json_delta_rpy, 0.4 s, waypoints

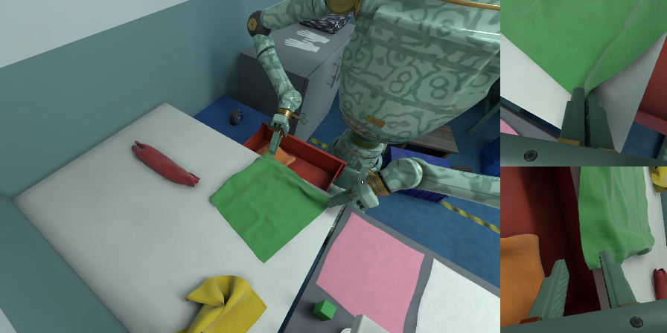R 346 -248 779, 83 26 -50, 51 2 86, 34. L 433 19 811, 45 -54 -71, -89 -30 -34, 2. Base. Camera 854 4 1405, -50 -34 -79, -61 79 4

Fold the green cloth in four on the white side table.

{"right": {"position": {"x": 20.7, "y": 2.0, "z": -2.1}, "rotation": {"roll": -1.1, "pitch": -1.1, "yaw": -1.8}}, "left": {"position": {"x": 0.7, "y": -0.3, "z": 0.2}, "rotation": {"roll": 0.3, "pitch": -0.1, "yaw": -0.3}, "grip": 0.03}, "base": {"forward": -0.1, "left": 0.0, "turn_left": 0.0}}
